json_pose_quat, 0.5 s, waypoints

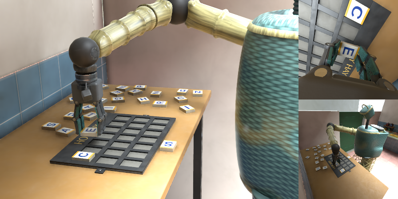R 547 309 59, 1 -1 -100, 86 51 0, 54. Base. Camera -321 1038 508, 62 -72 -31, -76 -65 -3
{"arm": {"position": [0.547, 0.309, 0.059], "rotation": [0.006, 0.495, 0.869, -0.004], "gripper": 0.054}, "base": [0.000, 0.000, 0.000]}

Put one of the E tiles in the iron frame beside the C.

{"arm": {"position": [0.513, 0.340, 0.041], "rotation": [0.003, 0.543, 0.840, 0.001], "gripper": 0.049}}
